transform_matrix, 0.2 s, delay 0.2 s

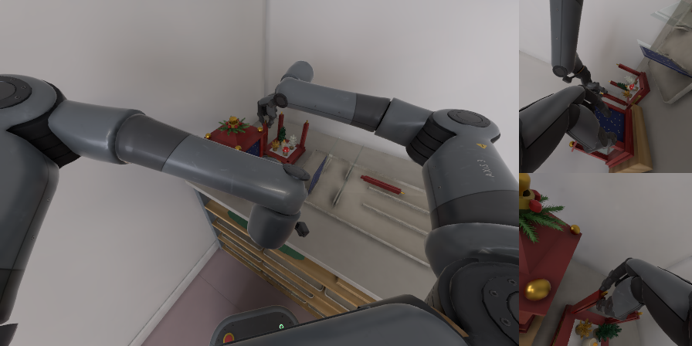R 725 -156 160, 9 -3 -100, 87 48 6, 3, tips 17 34 123, 25 61 125, 6 45 63, -14 43 56. L 457 -85 146, 61 21 -76, -74 48 -46, 17, tips 17 -23 124, 25 -69 125, 6 -44 75, -13 -40 67. Base. Camera 129 -15 516, 68 -13 -72, -18 -98 0
right matrix: -0.479 0.874 0.086 0.725 0.876 0.482 -0.028 -0.156 -0.066 0.062 -0.996 0.160; gripper: 0.003; thumb: 0.017 0.034 0.123; index: 0.025 0.061 0.125; middle: 0.006 0.045 0.063; ring: -0.014 0.043 0.056
left matrix: -0.271 -0.743 0.613 0.457 -0.849 0.484 0.212 -0.085 -0.454 -0.463 -0.761 0.146; gripper: 0.017; thumb: 0.017 -0.023 0.124; index: 0.025 -0.069 0.125; middle: 0.006 -0.044 0.075; ring: -0.013 -0.040 0.067
base: 0.000 0.000 0.000

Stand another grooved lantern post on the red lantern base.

right matrix: -0.479 0.874 0.086 0.725 0.875 0.482 -0.028 -0.156 -0.066 0.062 -0.996 0.158; gripper: 0.000; thumb: 0.019 0.042 0.121; index: 0.024 0.052 0.122; ring: -0.013 0.043 0.056
left matrix: -0.271 -0.742 0.613 0.457 -0.849 0.485 0.212 -0.085 -0.454 -0.463 -0.761 0.146; thumb: 0.017 -0.023 0.123; ring: -0.013 -0.040 0.066
